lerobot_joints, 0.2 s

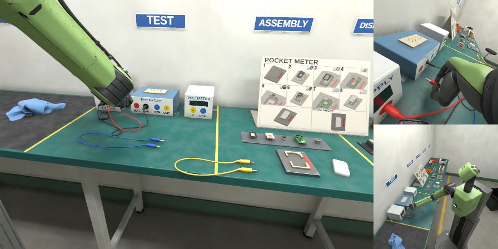R joints 0 39 97 -112 131, 363 -504 49, 18 -19 -97, -66 -75 3, 0, tips 19 36 106, 19 55 108, 7 45 62, -10 43 56. Torso joints 747. Base. Camera -421 -207 367, 69 -58 -44, -63 -78 3
{"j1.pos": 0.4, "j2.pos": 38.7, "j3.pos": 96.9, "j4.pos": -112.0, "j5.pos": 130.7, "grip.pos": 0, "thumb_x.pos": 18.7, "thumb_y.pos": 35.9, "thumb_z.pos": 105.7, "index_x.pos": 18.9, "index_y.pos": 55.5, "index_z.pos": 107.7, "middle_x.pos": 6.7, "middle_y.pos": 44.8, "middle_z.pos": 62.3, "ring_x.pos": -9.8, "ring_y.pos": 42.7, "ring_z.pos": 55.7, "t1.pos": 747.2, "forward.pos": 0.0, "left.pos": 0.0, "turn_left.pos": 0.0}

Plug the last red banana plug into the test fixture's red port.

{"j1.pos": -0.5, "j2.pos": 39.3, "j3.pos": 93.4, "j4.pos": -113.1, "j5.pos": 131.6, "grip.pos": 0, "thumb_x.pos": 21.1, "thumb_y.pos": 56.2, "thumb_z.pos": 93.5, "index_x.pos": 23.8, "index_y.pos": 33.9, "index_z.pos": 89.4, "middle_x.pos": 6.6, "middle_y.pos": 44.8, "middle_z.pos": 62.2, "ring_x.pos": -9.8, "ring_y.pos": 42.8, "ring_z.pos": 55.6, "t1.pos": 747.3, "forward.pos": 0.0, "left.pos": 0.0, "turn_left.pos": 0.0}
